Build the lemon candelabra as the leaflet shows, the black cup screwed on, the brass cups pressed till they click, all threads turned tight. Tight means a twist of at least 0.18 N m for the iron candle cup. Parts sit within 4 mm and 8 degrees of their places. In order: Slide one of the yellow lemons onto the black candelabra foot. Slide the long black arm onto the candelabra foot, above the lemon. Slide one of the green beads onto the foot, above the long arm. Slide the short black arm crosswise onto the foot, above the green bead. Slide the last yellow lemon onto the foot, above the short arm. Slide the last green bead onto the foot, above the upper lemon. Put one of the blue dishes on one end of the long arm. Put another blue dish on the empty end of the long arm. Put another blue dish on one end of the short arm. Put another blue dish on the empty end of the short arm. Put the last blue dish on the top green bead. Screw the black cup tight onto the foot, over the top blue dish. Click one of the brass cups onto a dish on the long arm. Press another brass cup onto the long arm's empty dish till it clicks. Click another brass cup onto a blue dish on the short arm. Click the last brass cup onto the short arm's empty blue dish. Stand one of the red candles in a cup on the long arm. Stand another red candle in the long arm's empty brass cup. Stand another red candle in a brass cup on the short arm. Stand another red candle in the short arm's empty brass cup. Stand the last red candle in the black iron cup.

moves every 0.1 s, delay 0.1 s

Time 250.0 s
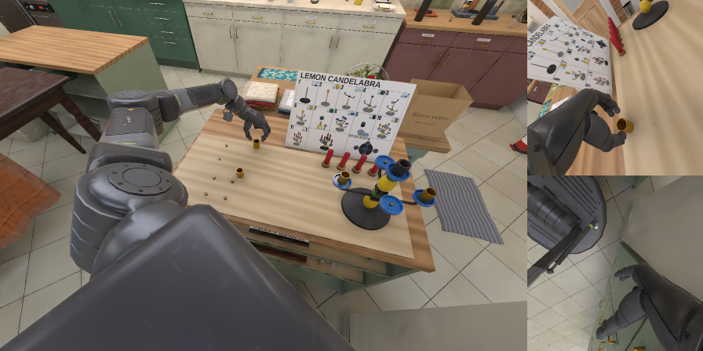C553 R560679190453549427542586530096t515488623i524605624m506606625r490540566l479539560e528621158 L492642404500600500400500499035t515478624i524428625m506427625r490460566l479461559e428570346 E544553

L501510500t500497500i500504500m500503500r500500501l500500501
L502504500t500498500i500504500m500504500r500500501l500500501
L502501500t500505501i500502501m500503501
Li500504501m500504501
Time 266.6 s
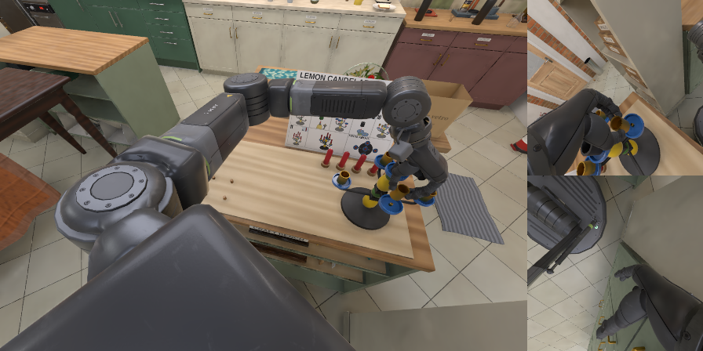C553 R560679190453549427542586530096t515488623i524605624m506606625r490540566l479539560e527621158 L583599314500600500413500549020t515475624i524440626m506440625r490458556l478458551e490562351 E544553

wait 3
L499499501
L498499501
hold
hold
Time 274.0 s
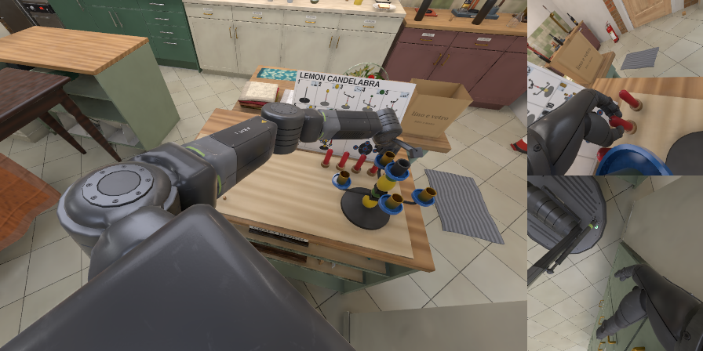C553 R560679190453549427542586530096t515488623i524605624m506606625r490540566l479539560e527621158 L605634367500600500414500449014t515468624i524439625m506438625r490460561l479461555e508572339 E544553

L500472496
L501462490r500499497l500499498e495481508
L503455482e497476508
L504455474e499476506
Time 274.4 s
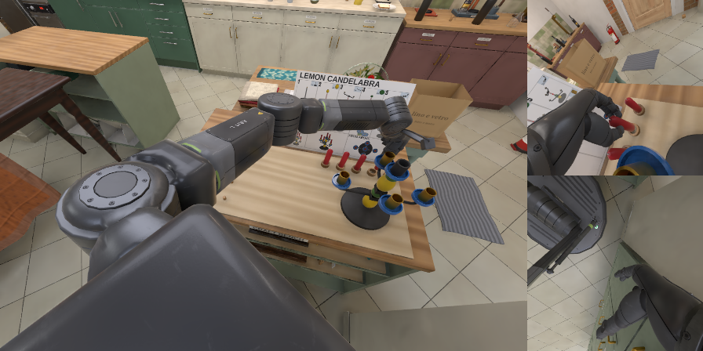C553 R560680190453549427542586530096t515488623i524605624m506606625r490540566l479539560e527621158 L606621363500600500414500449014t515468624i524439625m506438625r490460558l479460552e507566342 E544553

L505458468e501478503
L506458464t501490497m500505498r500499499l500499499
L507460461t501488497i499505499m500506498
L507462461t501487496m500507497
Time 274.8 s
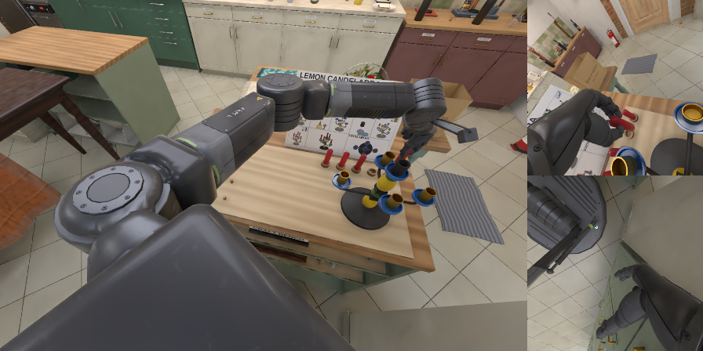C553 R560679190453549427542586530096t515488623i524605624m506606625r490540566l479539560e527621158 L608604350500600500414500449014t515467624i524439625m506438625r490459557l478459551e508557343 E544553

L507466458i499506498r499498499l500499499
L507470456
L507479457t500492498i500504499m499505498
L506487462e514491489
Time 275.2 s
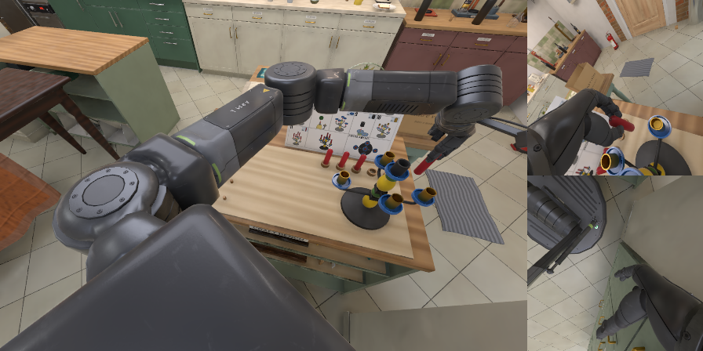C553 R560679190453549427542586530096t515488623i524605624m506606625r490540566l479539560e527621158 L611593333500600500414500449013t515467624i524439625m507438625r490457556l478458551e513552339 E544553

L505495471e510494491
L503499481e507495494
L501502491e503501497
L500503499e501503499
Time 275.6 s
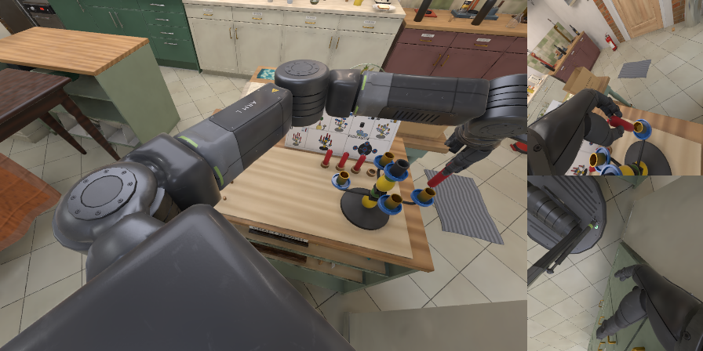C553 R560680190453549427542586530096t515488623i524605624m506606625r490540566l479539560e527621158 L612592324500600500414500449014t515467624i524439625m506438625r490457556l478458551e516550337 E544553

Le500500500
hold
hold
hold
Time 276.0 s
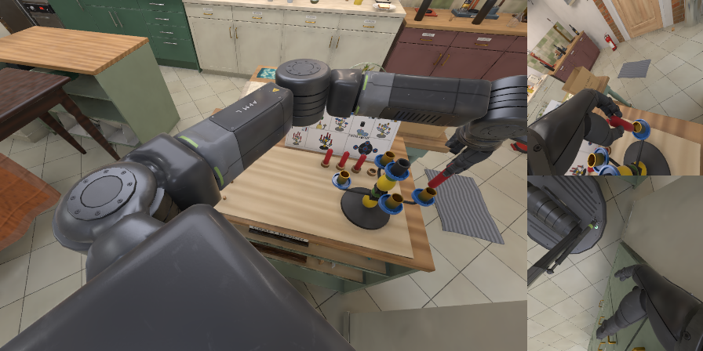C553 R560679190453549427542586530096t515488623i524605624m506606625r490540566l479539560e527621158 L613592324500600500414500449014t515467624i524439625m506438625r490457556l478458551e516550336 E544553

hold
L500501498
L502503496500500499500
L502505495
L502505497500500499500
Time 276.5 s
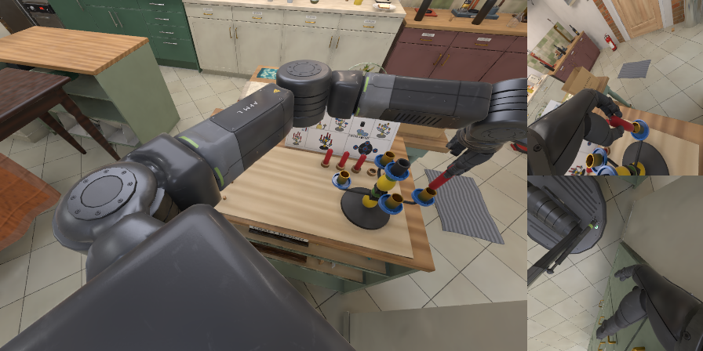C553 R560679190453549427542586530096t515488623i524605624m506606625r490540566l479539560e527621158 L613594322500600500414500449014t515467624i524439625m506438625r490457556l478458551e517551336 E544553

L501506498
L500507500
L499509500
L499510501
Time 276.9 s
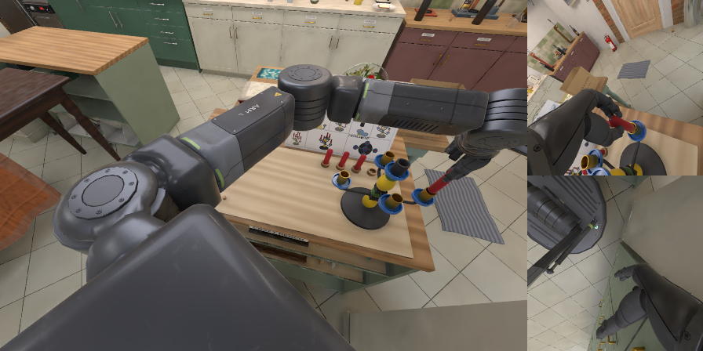C553 R560679190453549427542586530096t515488623i524605624m506606625r490540566l479539560e527621158 L614597322501600500414501449014t515467624i524439625m506438625r490457556l478458551e517552336 E544553

L499507501
L499503501
hold
hold
L499504501
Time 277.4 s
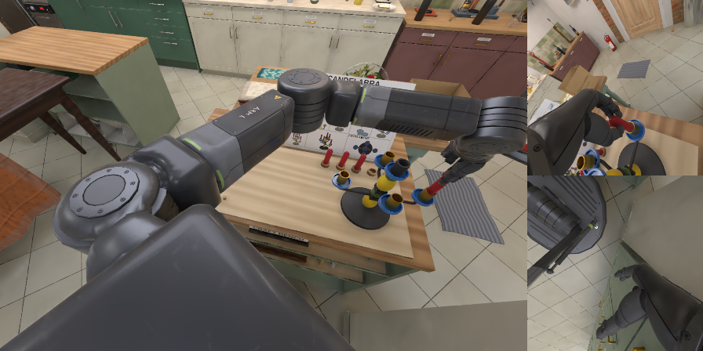C553 R560679190453549427542586530096t515488623i524605624m506606625r490540566l479539560e527621158 L614599322501600500414501449014t515467624i524439625m506438625r490457556l478458551e517554336 E544553

L499508501t500494498i499503499m500503499
L499508501t500498500i500501500m500501500
Lt500501500i500499500m500499500
L500499501t500501500i500498500m500499500
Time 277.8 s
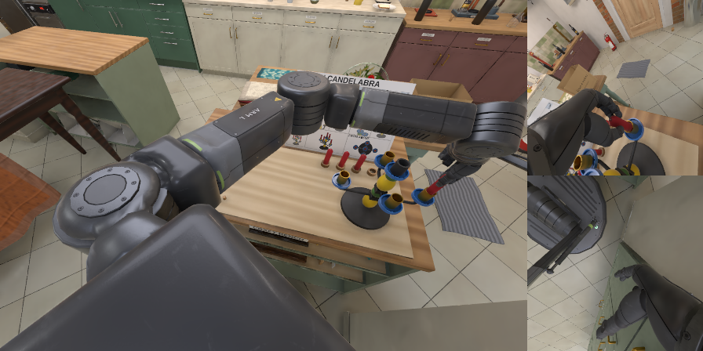C553 R560679190453549427542586530096t515488623i524605624m506606625r490540566l479539560e527621158 L614601322501600500414501449015t515468624i524439626m506437626r490457556l478458551e517555336 E544553

L499496501t500502500i500498500m500498500
L499489500t500502500i500497500m500497500
L499482502500500499500t500505500i500494500m500494500r500501501l500501501
L500473508499499498500t500506500i500493500m500494500r500501502
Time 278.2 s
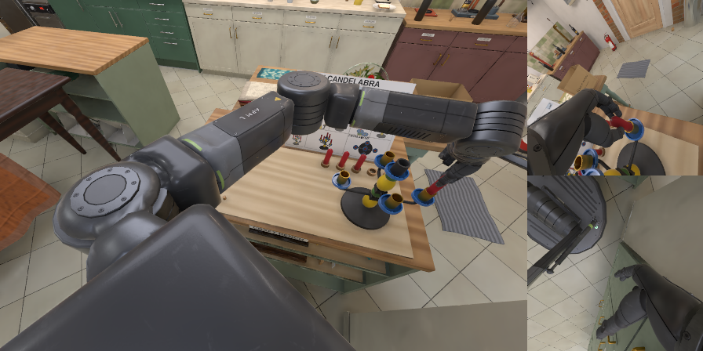C553 R560679190453549427542586530096t515488623i524605624m506606625r490540566l479539560e527621158 L614599322501600500414501449020t515470624i524436626m506435626r490457556l478458551e517554336 E544553

L500470517497498498500t500506500r500502506l501502505
L502481533494495496500r500501504l501501504
L504497547492493494500r501502505l501501506e489504509
L504512554491492492500r501502503e488512510
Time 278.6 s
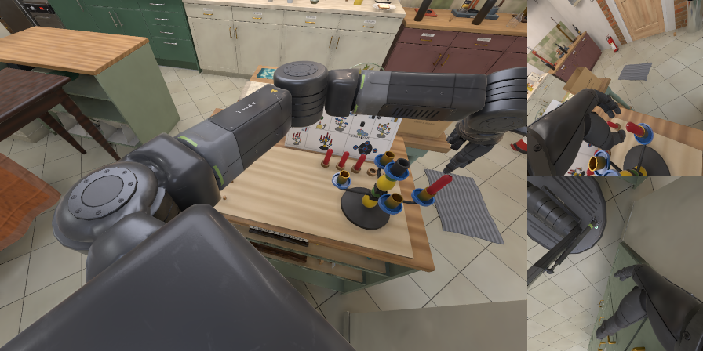C553 R560679190453549427542586530096t515488623i524605624m506606625r490540566l479539560e527621158 L615590330505600495417501445032t515477624i524430626m506429626r490459561l478460555e514552339 E544553

L504520552491493492500r500501503l501501504
L503529548491493492500r500500502l500500502
L503533543492492491500l500500501
L502539537492492491500r500499501
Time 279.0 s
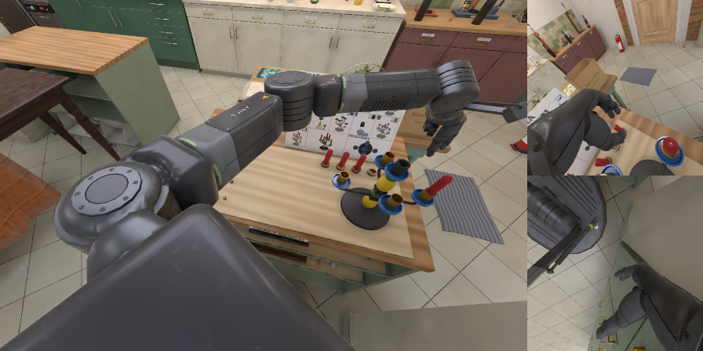C553 R560680190453549427542586530096t515488623i524605624m506606625r490540566l479539560e527621158 L617597347515598484422502438032t515477624i524430626m506429626r490461564l479461559e511558340 E544553

L502543532493492491500r500499501
L501542524494493492500r500499501
L501538518495494493500
L501529511
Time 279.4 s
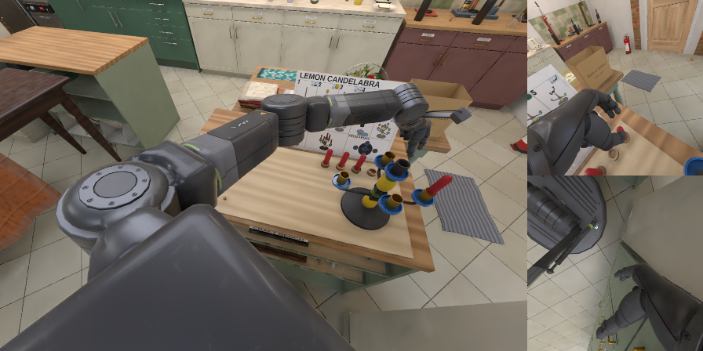C553 R560680190453549427542586530096t515488623i524605624m506606625r490540566l479539560e527621158 L618615361529593476430504429032t515477624i524430626m506429626r490460565l479461559e510571338 E544553

L501519506499498498500
L501510503
L500505502
L500502501
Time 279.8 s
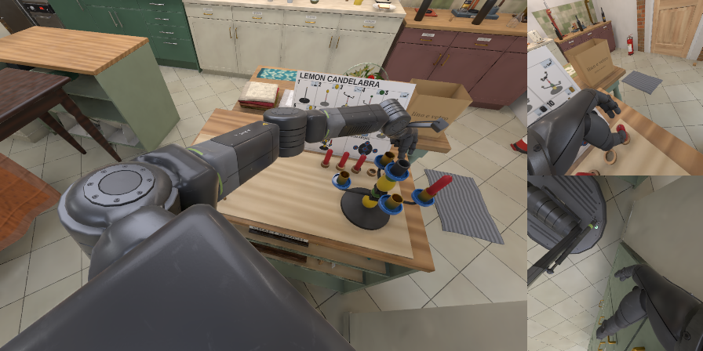C553 R560680190453549427542586530096t515488623i524605624m506606625r490540566l479539560e527621158 L619623364532591475432504427032t515477624i524430626m506429626r490460566l479461559e511574337 E544553

hold
hold
hold
L499508500t500498500i499502500m500502500
L499517500t501493499i499504499m500504499r500500499l500500499
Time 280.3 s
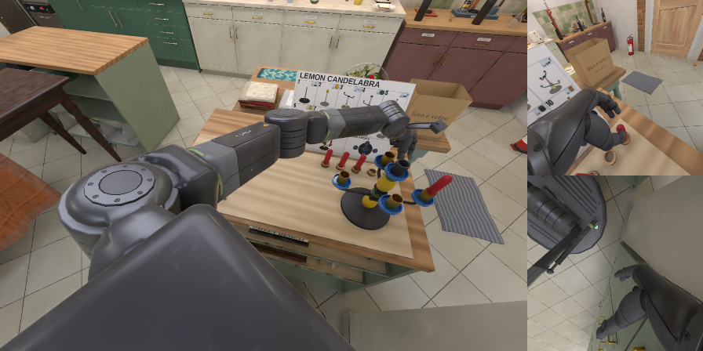C553 R560680190453549427542586530096t515488623i524605624m506606625r490540566l479539560e527621158 L619623364532591475432505427032t515477624i524430626m506429626r490460566l479461559e511574336 E544553

L499526500500500499500t500498500i500502500m500502500r499500500l500501500e504509494
L500527501500500499500t500494499i500503499m500503499r500500499l500500499
L500521500t499498500i500504500m500504500r500500501l500500501
L500513499t500492500i500509500m500510500r500500501
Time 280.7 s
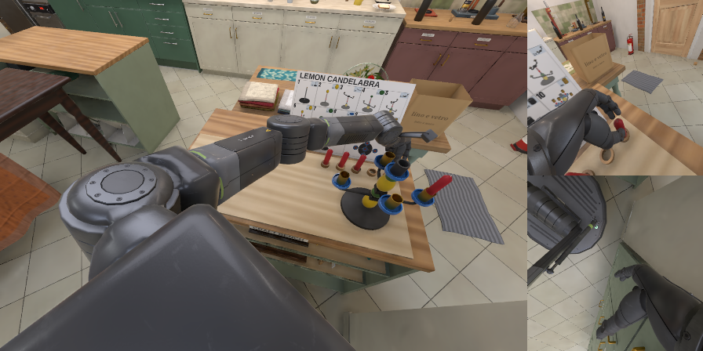C553 R560680190453549427542586530096t515488623i524605624m506606625r490540566l479539560e527621158 L619634364533591475432505427024t515472624i524433625m506433625r490460565l478461559e513578333 E544553

Lt500501500i500499500m501500500
Lt501494499i500502500m500503499r500500499l501500499
Lt501489496i499503498m500503497r500500497l501500497
Lt501487496i499507498m500506497
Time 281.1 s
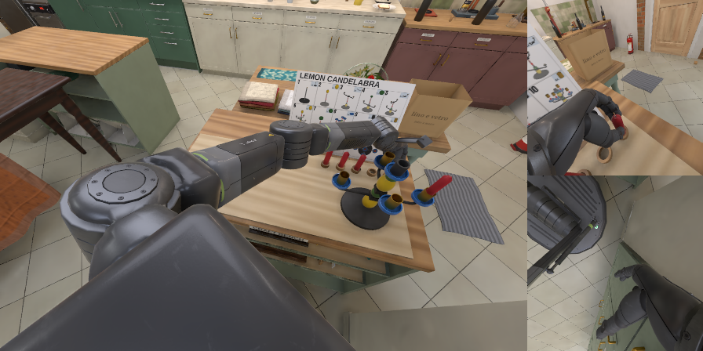C553 R560680190453549427542586530096t515488623i524605624m506606625r490540566l479539560e527621158 L619636364533591475432505427017t515468624i524436625m506437625r490460565l479461559e513579332 E544553

Lt501489497m500506498r500500497l501500497
Lr500500497l501500498
Ll501500498
L499496500r500500497l500500498
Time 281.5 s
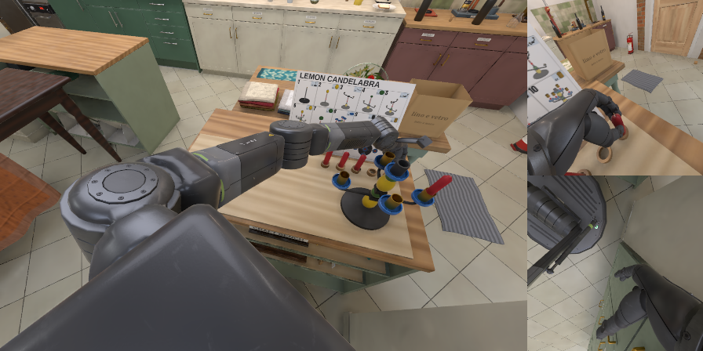C553 R560680190453549427542586530096t515488623i524605624m506606625r490540566l479539560e527621158 L619636364533591475432505427014t516467623i524437625m506438624r490460562l479461556e513579332 E544553

L499490501l500500498
L499482501
L499469501t500490497r500499497l500499498
L499458500
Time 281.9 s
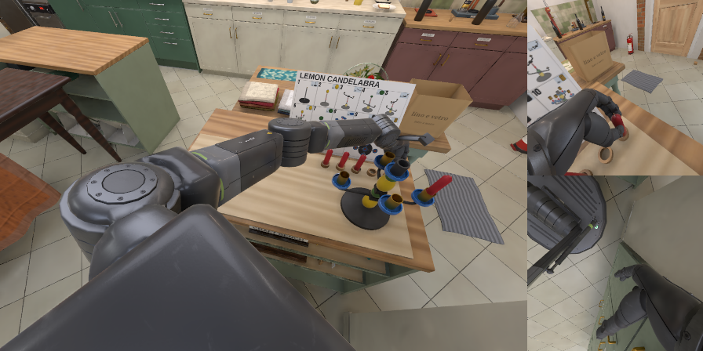C553 R560680190453549427542586530096t515488623i524605624m506606625r490540566l479539560e527621158 L619631364533591475432505427014t516467623i524437625m506438625r490460559l479461554e511576335 E544553

L498449499
L496445498e490474516
L494443497t501489497r499499499l500499499
L492443496
